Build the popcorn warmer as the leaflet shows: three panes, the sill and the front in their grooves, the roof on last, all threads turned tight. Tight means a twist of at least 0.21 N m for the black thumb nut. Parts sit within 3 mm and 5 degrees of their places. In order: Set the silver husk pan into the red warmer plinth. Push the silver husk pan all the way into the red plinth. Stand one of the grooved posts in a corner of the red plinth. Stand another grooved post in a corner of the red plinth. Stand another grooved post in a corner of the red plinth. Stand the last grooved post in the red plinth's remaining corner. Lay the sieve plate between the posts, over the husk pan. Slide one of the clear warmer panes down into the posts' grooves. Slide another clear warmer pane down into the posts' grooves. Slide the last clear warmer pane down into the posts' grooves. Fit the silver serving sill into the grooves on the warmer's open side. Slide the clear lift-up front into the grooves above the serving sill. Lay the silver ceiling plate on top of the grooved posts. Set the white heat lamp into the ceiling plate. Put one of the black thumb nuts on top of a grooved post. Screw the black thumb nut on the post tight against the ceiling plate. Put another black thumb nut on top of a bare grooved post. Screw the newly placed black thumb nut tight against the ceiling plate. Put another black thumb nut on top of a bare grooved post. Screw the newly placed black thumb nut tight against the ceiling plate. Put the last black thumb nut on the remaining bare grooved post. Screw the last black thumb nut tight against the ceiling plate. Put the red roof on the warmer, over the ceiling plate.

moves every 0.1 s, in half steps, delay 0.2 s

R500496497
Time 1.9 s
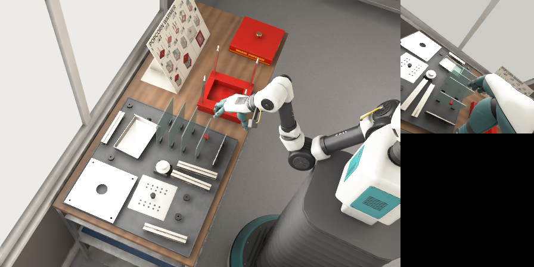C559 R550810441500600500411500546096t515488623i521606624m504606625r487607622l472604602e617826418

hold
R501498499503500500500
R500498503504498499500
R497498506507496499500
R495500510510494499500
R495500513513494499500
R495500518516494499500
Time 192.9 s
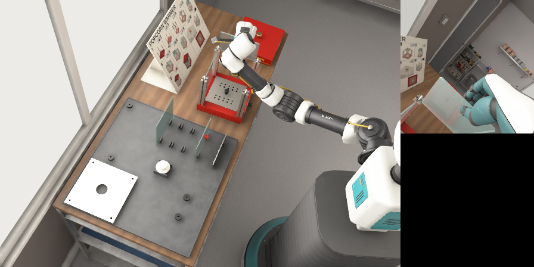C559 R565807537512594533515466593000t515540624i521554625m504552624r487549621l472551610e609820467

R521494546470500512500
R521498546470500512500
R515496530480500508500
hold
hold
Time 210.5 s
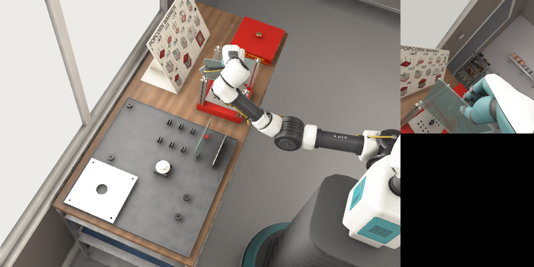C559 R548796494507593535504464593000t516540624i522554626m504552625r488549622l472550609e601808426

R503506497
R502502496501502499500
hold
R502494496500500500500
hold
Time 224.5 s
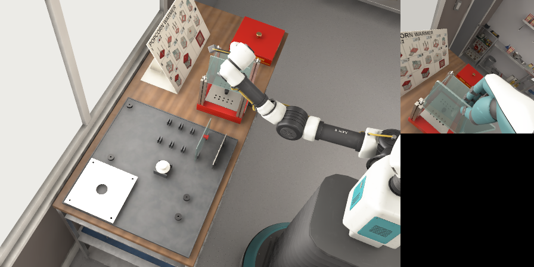C559 R553810506494599510521491597000t514540624i520553626m505553625r487550621l472550609e606810438

R502582496
R502584496
R502586496
R503578497
R503564497
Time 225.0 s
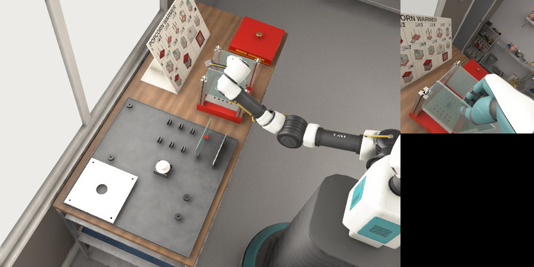C559 R553832506495599510521491597000t514540624i520553626m505553625r488550621l472550609e610824436

R501548499
R500528497
R502512496
hold
R503498497
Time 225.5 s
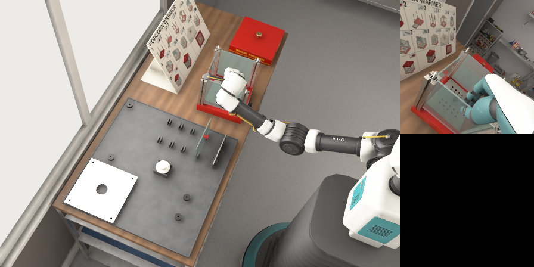C559 R553846506495599510521491597000t514540624i520553626m505553625r488550621l472550609e613830435

hold
R501498499
hold
Rt499516494i500487495m500499500r500498499
Rt501500500i500499500m500499500r500499500
Rt500498500i500502500m500502500r500502500l500502500
Rt500496500i500506501m500504500r500504500l499505500
Rt499491499i500511499m500508500r499516502l499513501
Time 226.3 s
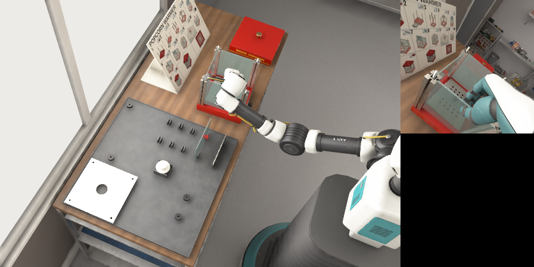C559 R553846506495599510521491597000t515538625i521555627m505553625r488550622l472550609e613830435

Rt500490499i500511498m500509500r500512500l500515500
R502496496t500494500i500506499l501511500
Rr500502499l501506500
Ri500499500m499502500
Rr500501500l500501500
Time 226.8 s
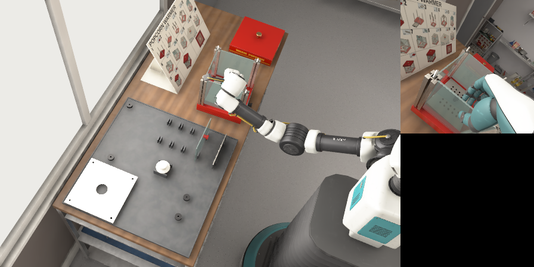C559 R553846506495599510521491597021t514529624i521566625m505563625r488564621l472565609e613830435

hold
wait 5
R501488499
R501478499
R500466494500496500500
R499458490499492499500
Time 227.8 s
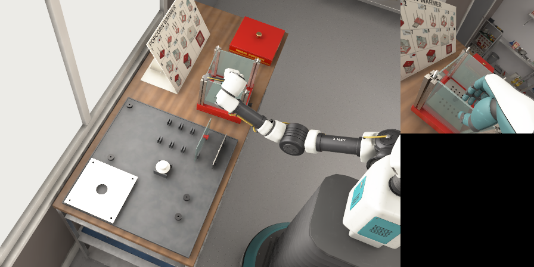C559 R553845506495599510521491597021t515529625i521564625m504564625r488565621l472567609e613829435

R493458481496484498500t500499500i500501500m500501500r500501500l500501500
R489464474494474497500
R484476466492462494500
R481488460490454493500
R480494458490456493500
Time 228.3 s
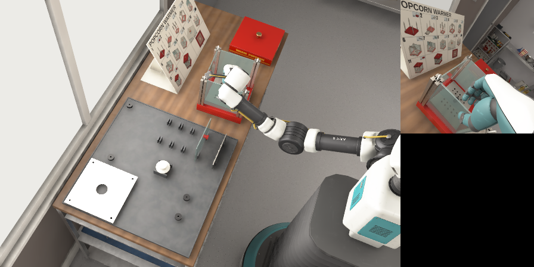C559 R551836501496600505502495600022t515528625i521565625m504565625r488566621l472568609e611827434

R483496461492460494500
R488496470493468496500
R492498480494478497500
R496496487497488497500
R499496493499494499500
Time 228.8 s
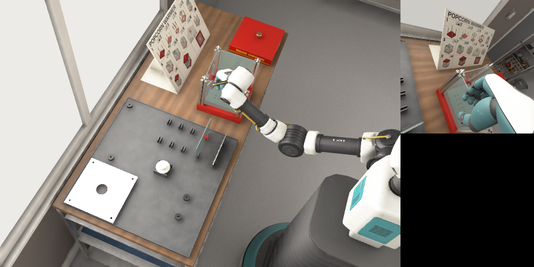C559 R547836493501600497470503595023t515528625i521565625m504565625r488566621l472568609e611828433

hold
hold
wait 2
B499500500
B490500504
B476500510
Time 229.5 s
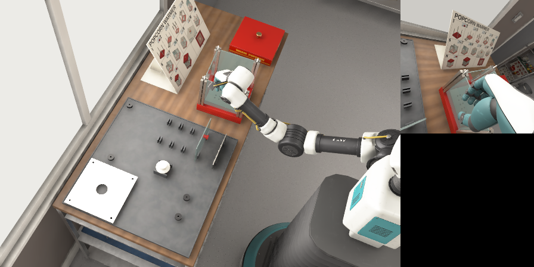C559 R547836492502600497467504594023t515528625i521565625m504565625r488566621l472568609e611828432

B465500515
B464500515
B474500510
hold
hold
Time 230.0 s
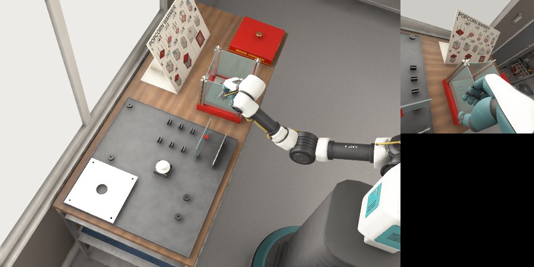C559 R557835480501600497463503593023t515528625i521565625m504565625r488566621l472568609e622829424

hold
hold
hold
hold
R506492495
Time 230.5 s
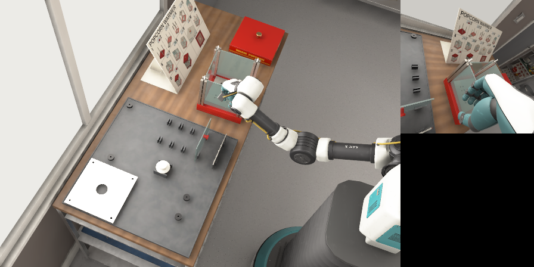C559 R554837481502600497463504593023t515528625i521565625m504565625r488566621l472568609e622828424

hold
hold
hold
R500504492500494500500
R501512483501488501500
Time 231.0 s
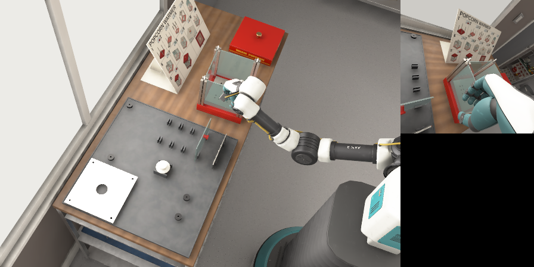C559 R555836481502600497463504593023t515528625i521565625m504565625r488566621l472568609e622828424

R498528472501476501500
R495540463501466501500
R494556453503458503500
R493562449503452503500
R493566446501450504500
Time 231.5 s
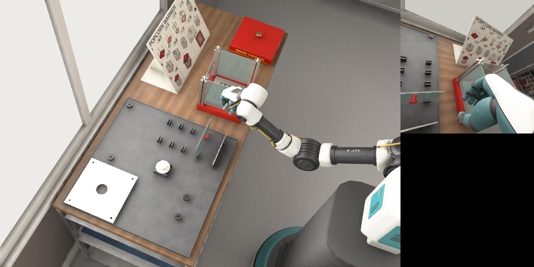C559 R554846474501600498442502581023t515528625i521565625m504565625r488566621l472568609e627837420

R492564445501448504500
R493568443501448504500
R493566446503450503500
R494562450503454503500
R494550459501460504500
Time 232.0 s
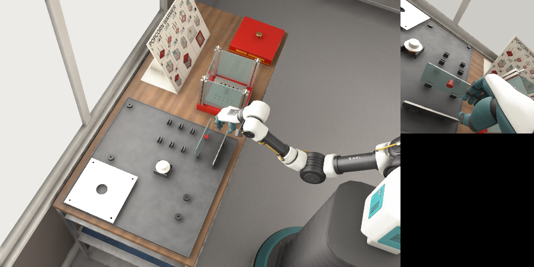C559 R551864460499600500411499546023t515528625i521565625m504565625r488566621l472568609e636849413

R495534469500472503500
R498520480500482500500
R500508489
hold
hold
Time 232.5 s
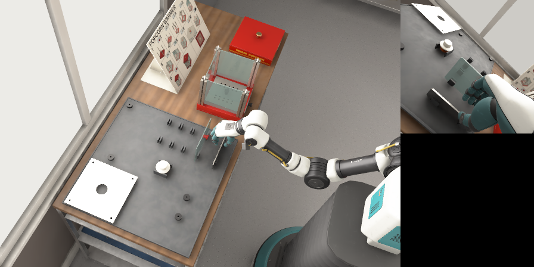C559 R550873453498600501403498525023t515528625i521565625m504565625r488566621l472568609e639853411

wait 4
R501496499
hold
hold
hold
R500504497
R500512497
R500524497
R501534499
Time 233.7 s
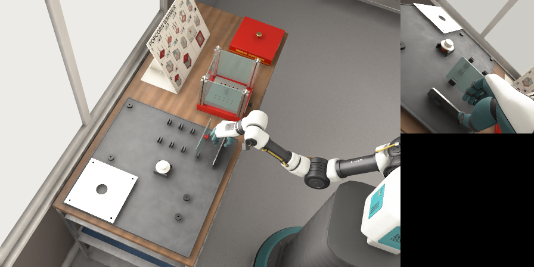C559 R550875454498600501403498525023t515528625i521565625m504565625r488566621l472568609e639853411

R503540497501500501500
R503540497
R500530497
R500518497
R500506497
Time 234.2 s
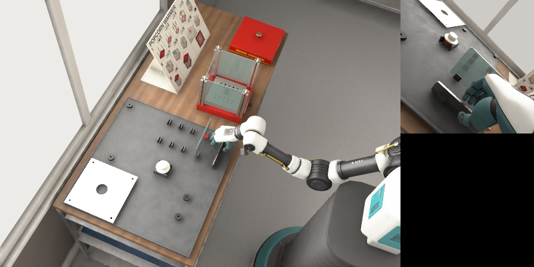C559 R550884454497600501403497525023t515528625i521565625m504565625r488566621l472568609e642856411

hold
hold
Rt500506500i500496500m500496500r500495500l500495500
hold
Rt500506500i500496500m500496500r500495500l500495500
Rt500505500i500496500m500496500r500495500l500495500
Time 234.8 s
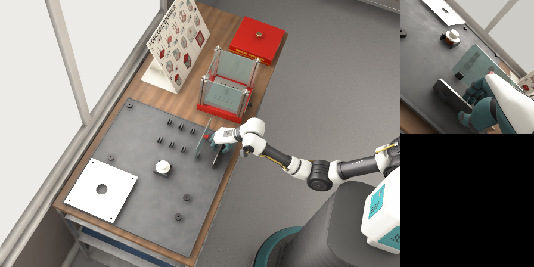C559 R550886454497600501403497525018t515530625i521564625m504564625r488563622l472565609e642856411

Rt500505500i500496500m500496500r500495500l500495500
Rt500505500i500496500m500496500r500495500l500495500
Rt500505500i500495500m500495500r500495500l500494500
Rt500505500i500495500m500495500r500495500l500495500
R501494499t500501499i500497500m500495500r500496500
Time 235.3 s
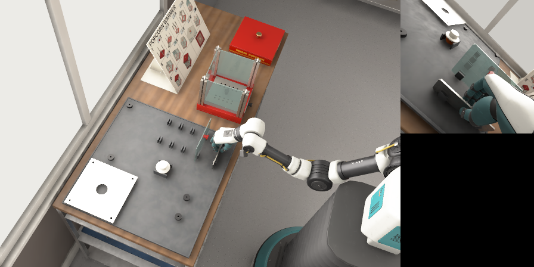C559 R550886454497600501403497525005t515538625i521558625m504558625r488556622l472558609e642856411

R501486499t500502499i500499499m500498500r500496500l500497500
R501476499t502515494i500493497m501498498
R500458497t503527489i499487495m501496497
R502446496t504535483i499483493m501493496r501495498
R502450496t504532484
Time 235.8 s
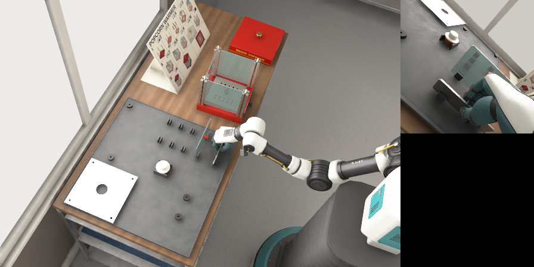C559 R550883454497600501403497525000t515540624i521556625m504554625r487551622l472552609e642855411

R500464497i498481492r501494497
R501482499t503530484
R501492499i498481491
Rt502529485i503479490r500498499
hold
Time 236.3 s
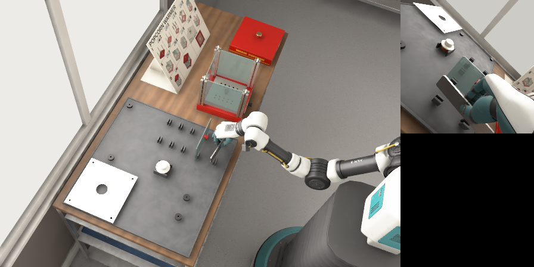C559 R550874454497600501403497525000t517544624i516557626m504553625r488547621l472552609e640854411

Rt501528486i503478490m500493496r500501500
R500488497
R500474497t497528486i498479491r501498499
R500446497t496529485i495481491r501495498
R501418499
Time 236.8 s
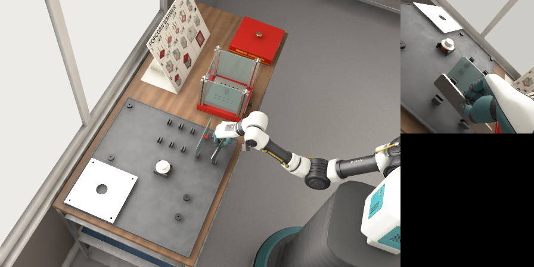C559 R550873454497600501403497525000t520542624i525556626m504553624r487551622l472552609e639853411

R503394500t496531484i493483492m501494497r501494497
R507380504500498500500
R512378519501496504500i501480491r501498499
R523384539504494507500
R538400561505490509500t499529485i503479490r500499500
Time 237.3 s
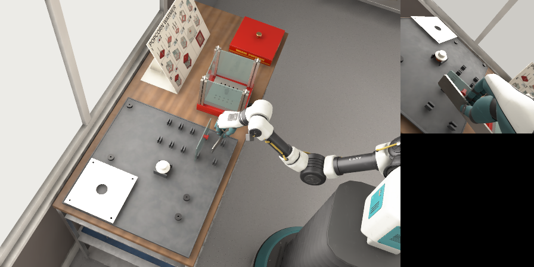C559 R551850455496600501403496524000t516543624i516557625m504553624r488547620l472552609e631845416

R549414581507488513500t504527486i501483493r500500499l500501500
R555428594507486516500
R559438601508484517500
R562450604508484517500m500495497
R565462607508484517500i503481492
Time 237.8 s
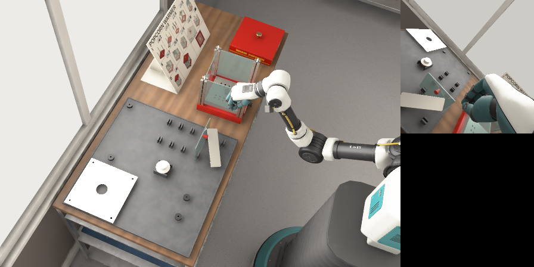C559 R561827475485599506402484514000t514549622i517557626m504552624r488547619l472552609e640839443

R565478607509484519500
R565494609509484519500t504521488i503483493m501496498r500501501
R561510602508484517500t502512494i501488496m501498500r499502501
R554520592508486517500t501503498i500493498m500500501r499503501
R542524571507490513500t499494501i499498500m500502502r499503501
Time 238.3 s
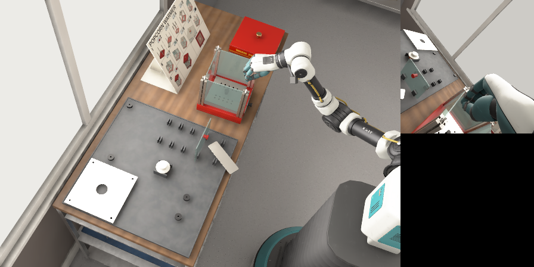C559 R577821504469594511405469497000t515550622i522556626m504551623r488548620l472553609e672830469

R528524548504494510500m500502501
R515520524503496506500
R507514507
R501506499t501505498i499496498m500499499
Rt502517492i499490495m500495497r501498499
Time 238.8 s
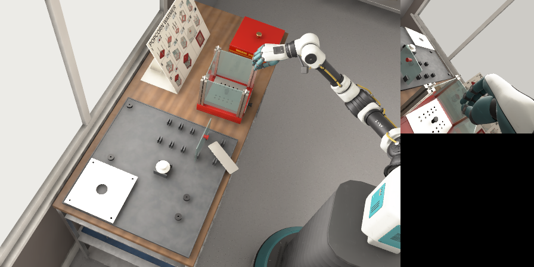C559 R585828518460591512409461489000t515544623i522555626m504554625r487551621l472553609e685826474

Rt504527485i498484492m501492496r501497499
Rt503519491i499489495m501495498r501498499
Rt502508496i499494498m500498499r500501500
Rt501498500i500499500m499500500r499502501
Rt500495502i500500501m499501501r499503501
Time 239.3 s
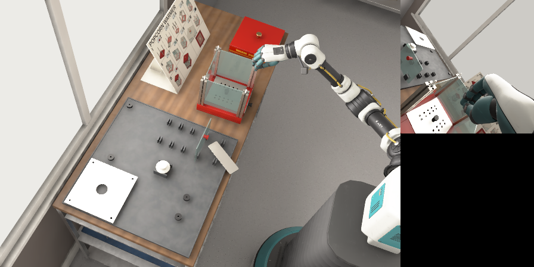C559 R585828519460591512409461489000t514549621i522554625m504553624r488549620l472553609e685826474

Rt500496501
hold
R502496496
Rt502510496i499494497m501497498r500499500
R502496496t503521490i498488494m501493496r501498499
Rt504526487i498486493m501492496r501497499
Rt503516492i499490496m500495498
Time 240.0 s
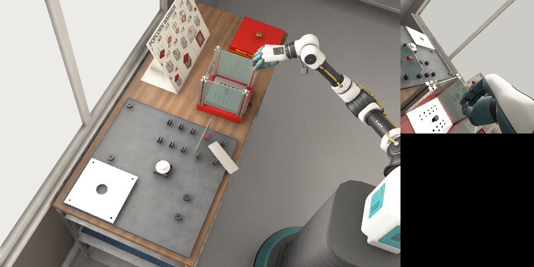C559 R585828518460591512409461489000t514548621i522553625m504553625r487551621l472553609e685826474

Rt502506497i500495498m500497499r500501500
Rt501501499i499498500m500498500
Rt500496500i500505502m500501500r500501500
Rt499481504i502522504m500512503r501492492l503497497
Rt497458505i503538502m500533504r503483473l508486485
Rt500445502i501540498m502545501r502488456l509482466
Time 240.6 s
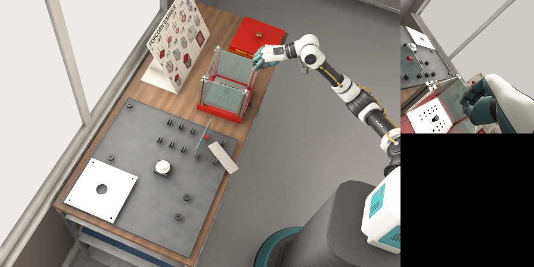C559 R585828518460591512409461489000t514545621i523560628m503556626r488549619l473552609e685826474

Rt502456498i500527496m503541497r501497459l503491460
Rt503476497i499518495m503524496r499504477l499501467
Rt501491498r500503492l499504486
Rt500496499l500501496
Rt500498500i500501500r500502496l500500497
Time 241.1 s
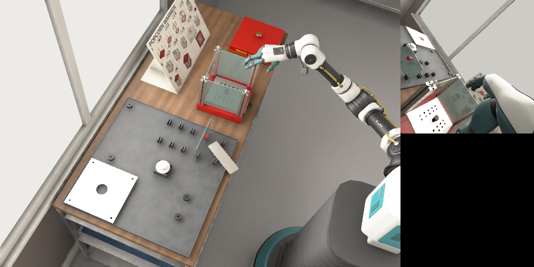C559 R585828518460591512409461489096t515488623i524605624m506606625r490538570l479539562e685826474

Rt500499500
Rr500500499l500500498
R502496496t500507502i499491502m500494500r500500499
R500498489499498501500t500513502i500488501m500488500
R501500480497496506500i500487501m500488500
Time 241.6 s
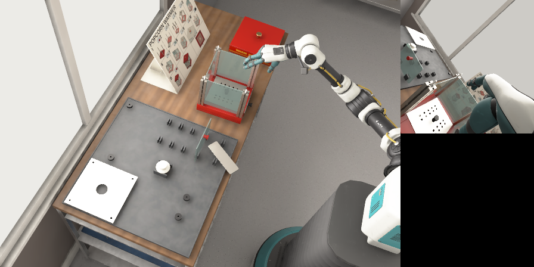C559 R585828518460591512409461489096t515488623i524604625m506605625r490539567l479539560e685826474

R500504465495496510500t501512500i500490500m500488500
R499506452494494517500t500509500i500489500m500488500
R498508439491490520500t500510500i500489500m500488500
R496510432491488522500t500512500i500490500m500488500
R495514431491488522500t500510500i500489500m500488500
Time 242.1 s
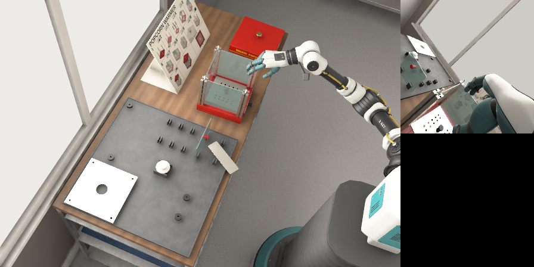C559 R584830509450586506414451486064t515506625i524584626m506585625r490540566l479539560e695826474

R495520431491488522500t500509500i500488500m500488500
R495524433489490521500t500509500i500487500m500488500
R493528435489490521500t500510500i500487500m500488500
R495530436491490520500t500510500i500493500m500495500
R493532438491490520500t500511500i500495500m500495500
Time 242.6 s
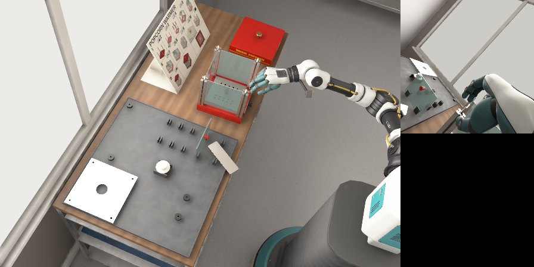C559 R582836491434575493427434483030t515521625i524566626m506567626r490540566l479539560e706825473

R493534438491490520500t501507498i499494498m500495498l500501499
R493536440491490520500t500504500i500498500m500497500l500501500
R493540440492490518500t501508498i499496499m500496499l500500499
R493542440492490518500t501517494i499493497m499493497r500500497l500500498
R493542443492490518500t500502500i500500499m500499500r499500500l500500501
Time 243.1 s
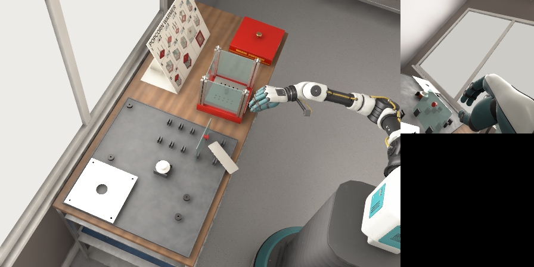C559 R580846475423561482441421484013t515532624i523559625m506560625r490540566l479539559e708833468

R495544445492490518500t499495502i501504501m500503501r500500501l500500501
R495546445492490518500
R493548446494490517500
R494550447494490517500
R494552450494492517500
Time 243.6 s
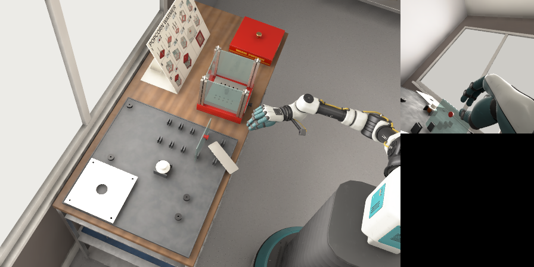C559 R579858461416546471457411485012t515533624i524561625m506561625r490540566l478539559e704848458

R494554450494492514500
R494554450494492514500
R494554453494492514500
R496556455494492514500
R496558460495492513500
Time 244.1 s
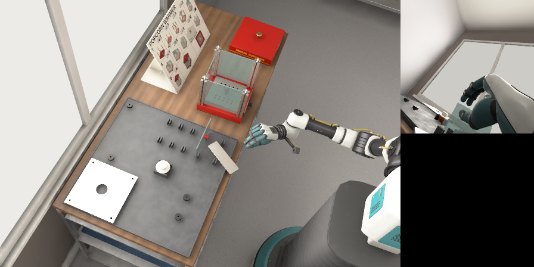C559 R577872448413531463471405488013t515533624i524561625m506561625r490540566l478539559e696860444

R497558470495494510500
R498554480
R500548489499498501500
R500534494
R500522497
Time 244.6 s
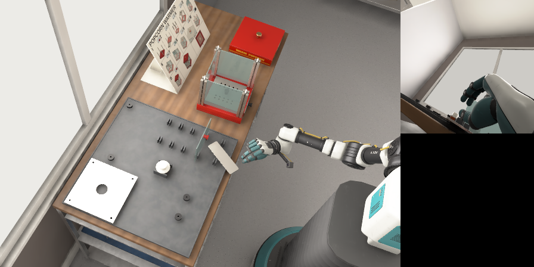C559 R576887441412523458479403491013t515533624i524561625m506561625r490540566l478539559e685864437

hold
R501500499
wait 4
R500498500
hold
hold
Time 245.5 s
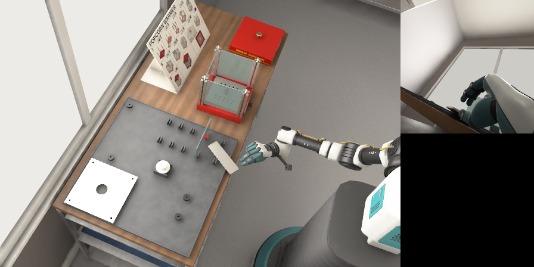C559 R576890441412524458478403490013t515533624i524561625m506561625r490540566l478539559e683864436

hold
R496500496501500501500
R490504495
R483506494
R479506492
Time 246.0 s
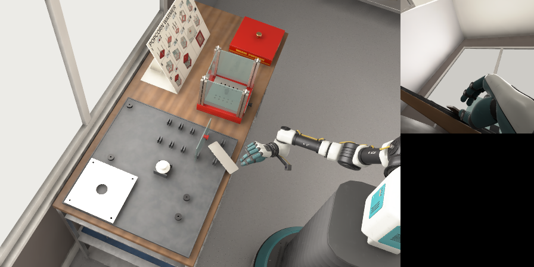C559 R575891441412523458479403490013t515533624i524561625m506561625r490540566l478539559e681863436

R479506492
R483502491
R485498490
R486496488
R488494490
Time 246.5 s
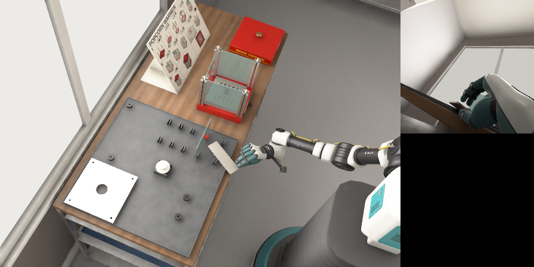C559 R570893439412523458479403490013t515533624i524561625m506561625r490540566l478539559e675863435

R489496491
R490494493
R493494493
R495494494
Rt500498500
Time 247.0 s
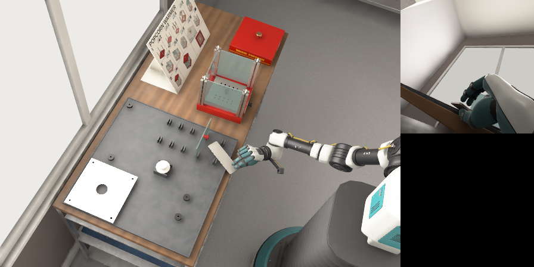C559 R567892438412523458479403490012t515534624i524561625m506561625r490540566l478539559e673863434

Rt500499500
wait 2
Rt500504500i500495500m500496500
hold
Rt500504500i500495500m500496500
Rt500499500i500495500m500496500
Ri500495500m500496500
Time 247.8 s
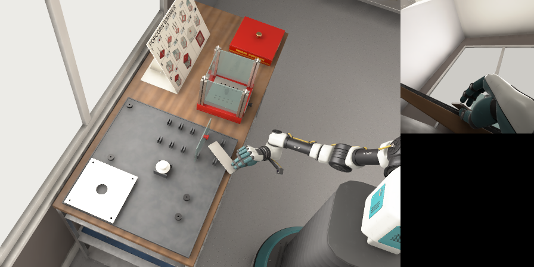C559 R567892437412523458479403490007t515536624i524557625m506558625r490540566l478539559e672863434

Ri500495500m500496500
Rt500502500i499499500m501500500
Rt501509497i499496498m500498498r500500499l500500499
Rt502517495i498493497m499495497r500500497l501500497
Rt502520492i498490495m499493496
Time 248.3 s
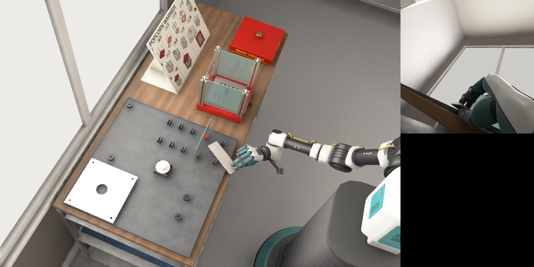C559 R567892437412523458479403490004t515534625i524552626m507553625r490540566l478539559e672863434

Rt502518493r500500497
Ri497489495m500493496r500500497l501500498
Rt501517494m499493497l501500498
Rr500500497l500500498
Rr500500497l500500498
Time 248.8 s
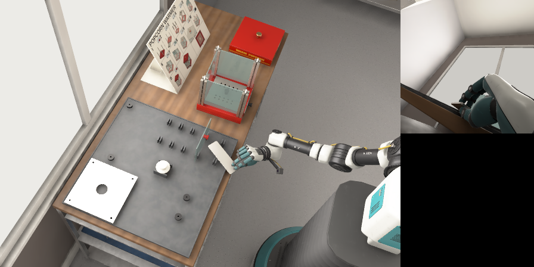C559 R567892437412523458479403490000t515538624i525552625m507552624r491540562l479539556e672863434

hold
Rt502518493r500501498l500501498
hold
R500496497501500499500
R500494497504500496500t501518493r499501498l500501499
R499488496509500489500
